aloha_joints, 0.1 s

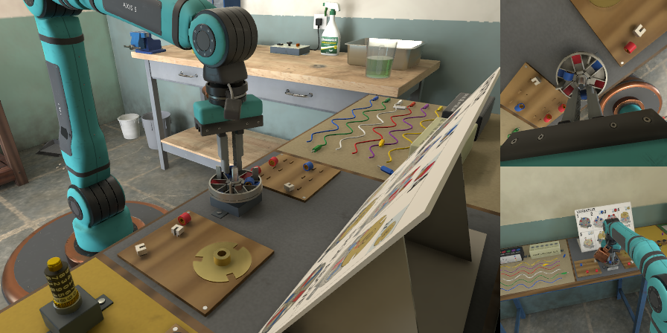R joints 7 0 103 0 77 -151, 648 -75 74, 0 0 -100, -59 -81 0, 13. Camera 1003 -559 371, -49 75 -45, 85 53 -3
[0.128, -0.002, 1.792, 0.004, 1.351, -2.643, 0.12]

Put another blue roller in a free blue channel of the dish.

[0.129, -0.001, 1.802, 0.004, 1.340, -2.644, 0.08]
